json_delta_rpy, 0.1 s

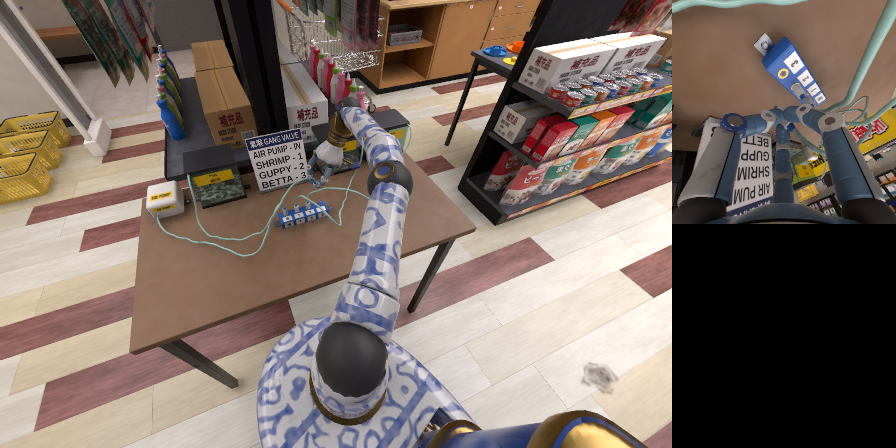R 535 -339 909, 11 45 -89, 1 89 45, 7, tips 0 -9 144, 9 3 144, -14 7 146. Camera -4 97 1518, 46 -45 -77, -70 -72 0

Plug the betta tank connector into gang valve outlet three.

{"arm": {"position": {"x": -5.1, "y": 1.9, "z": -7.0}, "rotation": {"roll": 2.0, "pitch": 1.7, "yaw": -1.9}, "grip": 0.00, "thumb": {"thumb_x": 0.0, "thumb_y": -1.2, "thumb_z": 0.7}}}
